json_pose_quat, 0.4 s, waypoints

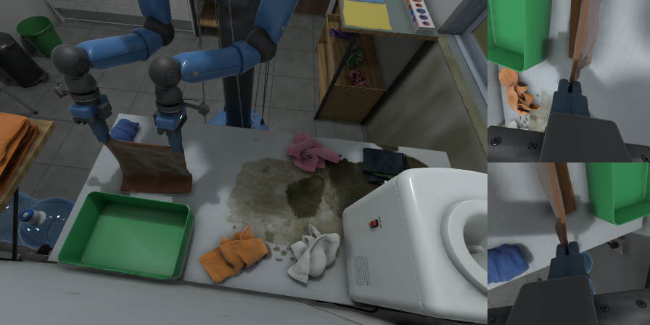R 504 -322 953, 36 1 -93, 93 0 36, 3. L 504 -93 954, 37 0 -93, -93 1 -37, 4. Base. Camera 823 145 1540, -45 -5 -89, -14 99 2
{"right": {"position": [0.504, -0.322, 0.953], "rotation": [0.128, 0.695, 0.695, 0.134], "gripper": 0.003}, "left": {"position": [0.504, -0.093, 0.954], "rotation": [0.131, -0.691, 0.698, -0.133], "gripper": 0.004}, "base": [0.000, 0.000, 0.000]}

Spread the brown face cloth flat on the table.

{"right": {"position": [0.442, -0.322, 0.886], "rotation": [0.090, 0.702, 0.701, 0.089], "gripper": 0.006}, "left": {"position": [0.440, -0.092, 0.886], "rotation": [0.092, -0.699, 0.704, -0.092], "gripper": 0.006}}
